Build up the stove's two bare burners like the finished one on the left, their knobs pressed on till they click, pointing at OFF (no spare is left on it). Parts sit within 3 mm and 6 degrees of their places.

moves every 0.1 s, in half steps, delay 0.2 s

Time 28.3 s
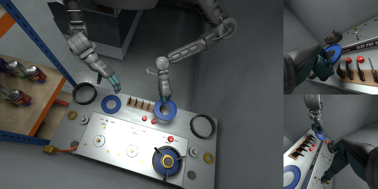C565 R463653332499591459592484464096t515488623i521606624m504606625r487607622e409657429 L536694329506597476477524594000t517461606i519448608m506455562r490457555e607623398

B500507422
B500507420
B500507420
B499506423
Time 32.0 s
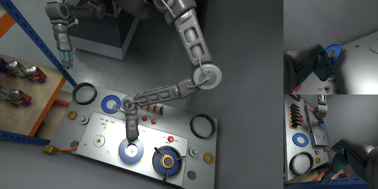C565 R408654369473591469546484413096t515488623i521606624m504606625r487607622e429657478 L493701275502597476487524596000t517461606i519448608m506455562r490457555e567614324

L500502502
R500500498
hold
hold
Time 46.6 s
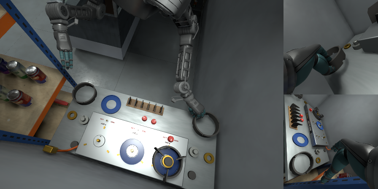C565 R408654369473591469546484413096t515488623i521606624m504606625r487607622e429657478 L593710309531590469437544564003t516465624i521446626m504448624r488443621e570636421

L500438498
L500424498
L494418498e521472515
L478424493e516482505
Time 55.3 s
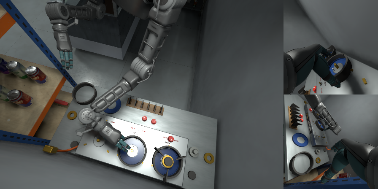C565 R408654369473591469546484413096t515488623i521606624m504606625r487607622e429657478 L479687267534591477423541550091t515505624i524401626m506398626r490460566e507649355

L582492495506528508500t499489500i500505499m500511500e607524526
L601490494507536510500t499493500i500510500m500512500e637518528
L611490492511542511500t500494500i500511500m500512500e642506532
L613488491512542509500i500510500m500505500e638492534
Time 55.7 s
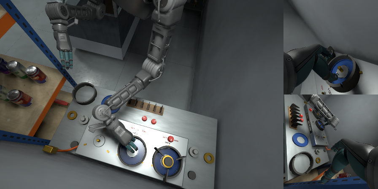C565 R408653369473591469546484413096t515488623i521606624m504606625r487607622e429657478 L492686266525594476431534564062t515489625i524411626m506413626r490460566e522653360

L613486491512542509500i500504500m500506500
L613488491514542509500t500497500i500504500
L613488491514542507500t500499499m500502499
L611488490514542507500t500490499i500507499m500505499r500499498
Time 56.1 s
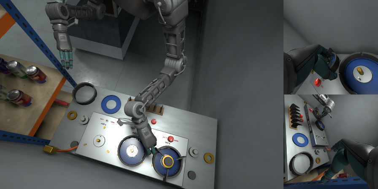C565 R408654369473591469546484413096t515488623i521606624m504606625r487607622e429657478 L516684264511597480453523585049t515485625i524421626m506422626r490460566e552652367

L609488490516540505500t500499500i500501500m500500499r500499500
L609490490516540503500e600426504
L609490490516542503500m500498500r500500501
L611490490516542501500i500499500
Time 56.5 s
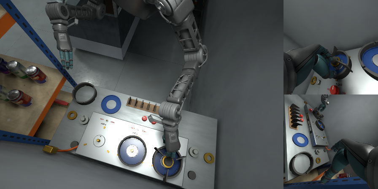C565 R408654369473591469546484413096t515488623i521606624m504606625r487607622e429657478 L540681262502599489482511598040t515480624i524426625m506425625r490459565e576641372

L609490488516542501500
L607490488516542499500
L605490490516540499500
L597498492514538497500
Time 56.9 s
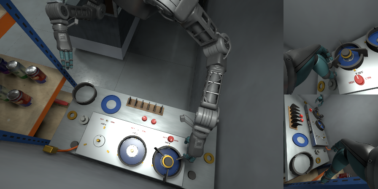C565 R408654369473591469546484413096t515488623i521606624m504606625r487607622e429657478 L565679260500600501513499599044t515483625i524424626m506424625r490459566e594623370

L583510493512534497500
L560528496508524496500
L538548496506516496500
L518566499
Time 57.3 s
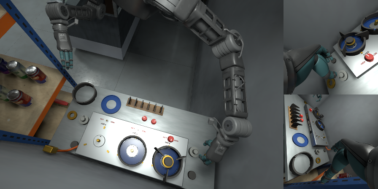C565 R408654369473591469546484413096t515488623i521606624m504606625r487607622e429657478 L585680259504599510538489592044t515483625i524424626m506424625r490459566e598613364

L506576500
L500582500
L498580500
L498570500
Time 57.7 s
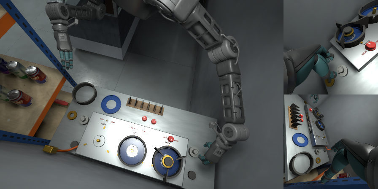C565 R408654369473591469546484413096t515488623i521606624m504606625r487607622e429657478 L589694259506599513543486589044t515483625i524424626m506424625r490459566e594616359

L500558502
L500540500
L500522498
L500510500
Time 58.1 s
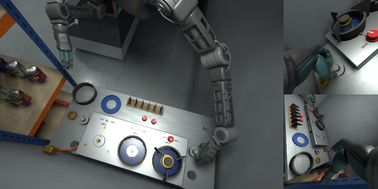C565 R408654369473591469546484413096t515488623i521606624m504606625r487607622e429657478 L588709259506599513543486589044t515483625i524424626m506424625r490459566e588623355

hold
hold
hold
L500506498t500494500i500506500m500504501
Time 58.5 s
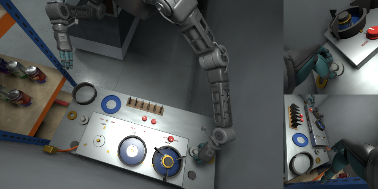C565 R408654369473591469546484413096t515488623i521606624m504606625r487607622e429657478 L588711259506599512543486589044t515483625i524424626m506424625r490459566e587624354

L500514500
L500522500i500506500m500505500
L500526500t500495500i500506500m500506500
L498524500502500498500t500496500i500506500m500506500
L498518500t500496500i500506500m500505500
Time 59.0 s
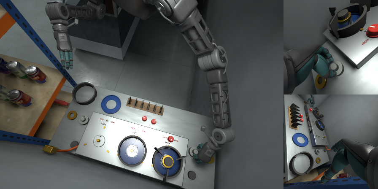C565 R408654369473591469546484413096t515488623i521606624m504606625r487607622e429657478 L588713259506599512543486589034t515477625i524430626m506428626r490459566e585625353

L500510498t500495500i500506500m500506500
Lt500499500i500502500m500506500
Lm500505500
Lt500492498i499506498m500503498
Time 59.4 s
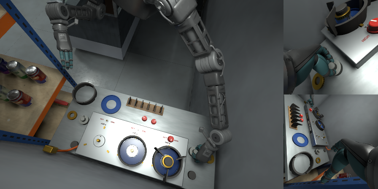C565 R408654369473591469546484413096t515488623i521606624m504606625r487607622e429657478 L588717259507599513543485589024t515474625i524435626m506434626r490459566e583627351

Lt502478493i498512496m500507496r500500497
Lt502471490i498515495m500510494
hold
Lt502474491m499511495r500500497
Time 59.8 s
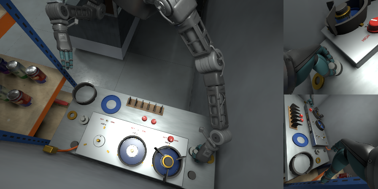C565 R408654369473591469546484413096t515488623i521606624m504606625r487607622e429657478 L588718259507599513543485589022t515474625i524437626m506437625r490459566e583627351

Lt503475491
Lr500500497
L500498500
L500490500r500500497
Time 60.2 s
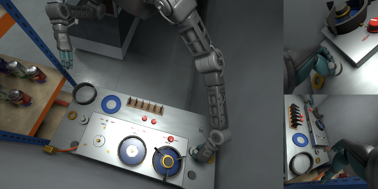C565 R408654369473591469546484413096t515488623i521606624m504606625r487607622e429657478 L588717259507599513543485589020t514472624i525437626m506437625r490459562e583627351

L500478500
L500456500
L500436498t504476492i497515495r500499498
L500420498t505473490i496517494m500513495
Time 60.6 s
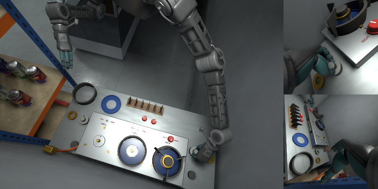C565 R408654369473591469546484413096t515488623i521606624m504606625r487607622e429657478 L588715259507599513543485589019t514471624i525437626m505437625r490459558e584626352

L500412500t505469488i496519493m500515494e539458520
L496412502t505466486i496520492m500516493r499499499e537456520
L488418505500496502500i496521492
L469434512500488502500r500499499
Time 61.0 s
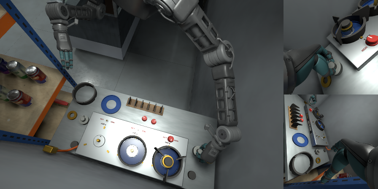C565 R408653369473591469546484413096t515488623i521606624m504606625r487607622e429657478 L588699259507599513542485589019t515471624i524437626m505437625r490458557e592619357

L451454521500482500500
L428476532502474500500e502520540
L412490539502468502500e490538541
L401496540500464502500
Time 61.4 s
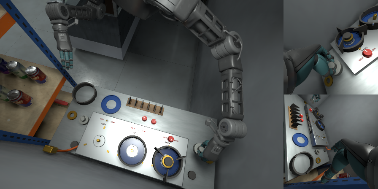C565 R408654369473591469546484413096t515488623i521606624m504606625r487607622e429657478 L582685261506599513535486592019t515471624i524437626m505437625r490457556e598613363

L399498542500462500500
L397498542500462500500
L397498542500462502500
L397500540500462502500
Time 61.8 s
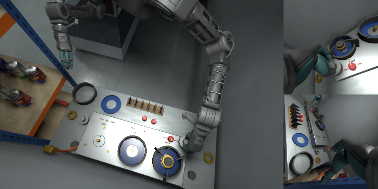C565 R408654369473591469546484413096t515488623i521606624m504606625r487607622e429657478 L561684270502599514510486598019t515471624i524437626m505437625r490457556e595621371

L400500534500462502500
L401498516500460500500
L404498496502456500500
L405498472502452502500
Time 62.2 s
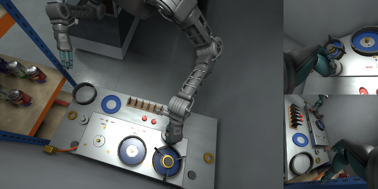C565 R408654369473591469546485413096t515488623i521606624m504606625r487607622e429657478 L539684279497599513482486597019t515471624i524437626m505437625r490457556e588631372

L408500455500448502500
L409500443500446500500
L407498440500448500500
L413502443500452500500
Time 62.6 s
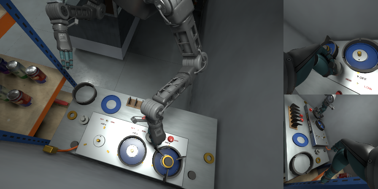C565 R408654369473591469546485413096t515488623i521606624m504606625r487607622e429657478 L518684274492599512449486585019t515471624i524437626m505437625r490457556e570641358

L427508452500458500500
L446514465498470502500
L465518478498482502500
L487518489500490500500
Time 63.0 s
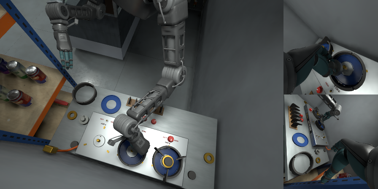C565 R408653369473591469546485413096t515488623i521606624m504606625r487607622e429657478 L500685262489599509422486561019t515471624i524437626m505437625r490457556e543645344

L496514496
L500508498
hold
hold
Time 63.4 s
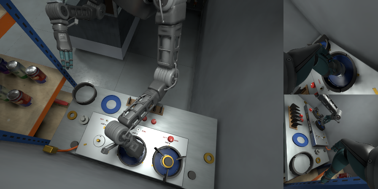C565 R408654369473591469546484413096t515488623i521606624m504606625r487607622e429657478 L495688259488599507417486554019t515471624i524437626m505437625r490457556e536645341

hold
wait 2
L500502500496506496500
L500506500494510492500e512498499
L500508502496506492500
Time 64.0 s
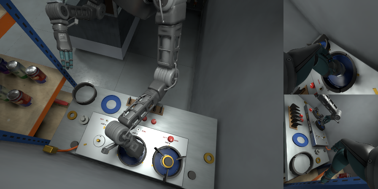C565 R408654369473591469546484413096t515488623i521606624m504606625r487607622e429657478 L495689259488599507417486554019t515471624i524437626m505437625r490457556e536645341

L500508500
L500510500t503467486
L500510500
L500510500
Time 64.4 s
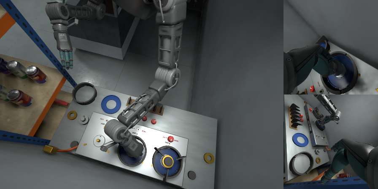C565 R408654369473591469546484413096t515488623i521606624m504606625r487607622e429657478 L495691259493600505419492558019t515471624i524437626m505437625r490457556e537645341

L500508500
L500508500
L500510500
L500510500
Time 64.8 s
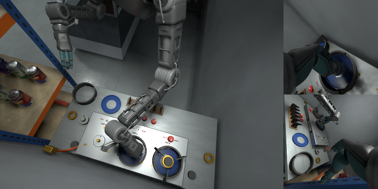C565 R408654369473591469546484413096t515488623i521606624m504606625r487607622e429657478 L495693259493600505419491558019t515471624i524437626m505437625r490457556e537645342

L500510500
L500508500
L500508500
L500508500
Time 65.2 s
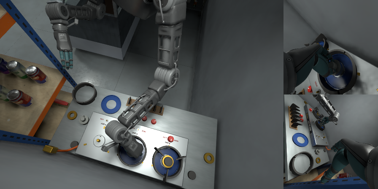C565 R408654369473591469546484413096t515488623i521606624m504606625r487607622e429657478 L495695259493600505419491558019t515471624i524437626m505437625r490457556e536645342

L500508500
hold
L502504500
L502504500
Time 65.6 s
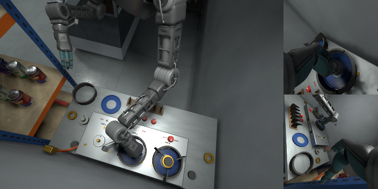C565 R408654369473591469546484413096t515488623i521606624m504606625r487607622e429657478 L495697259493600505419492558019t515471624i524437626m505437625r490457556e536645342

hold
L500500500
hold
hold
hold
